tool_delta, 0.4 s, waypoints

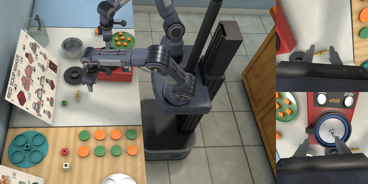R -70 1112 1035, 1 100 -1, 15 -1 -99, 71. L -127 1155 780, 1 100 0, -29 0 -96, 41. Base. Camera 2168, 7 83 55, 100 -9 0

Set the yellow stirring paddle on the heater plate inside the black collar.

R500400501501500500500 L422499552499499583500
